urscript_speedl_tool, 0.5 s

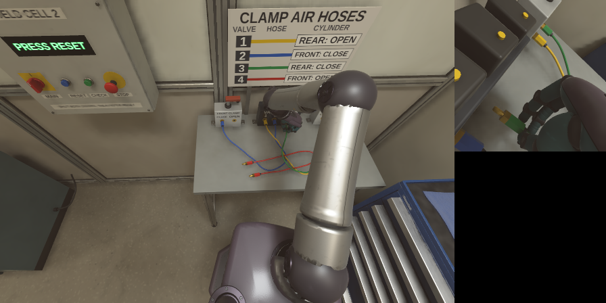R 284 704 570, 0 100 0, 99 0 11, 5, tips 14 35 124, 24 58 125, 5 51 126, -10 43 56, -22 42 51. Base. Camera 762, 0 84 53, 100 0 0

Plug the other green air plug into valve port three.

speedl(in_tool([0.018, 0.000, 0.001, 0.00, 0.00, -0.01]), a=5)
rq_move(255)
set_thumb([0.000, 0.000, 0.000])
set_index([0.000, 0.000, 0.000])
set_middle([0.000, 0.000, 0.000])
set_ring([0.000, 0.000, 0.000])
set_little([0.000, 0.000, 0.000])
set_base([0.000, 0.000, 0.000])
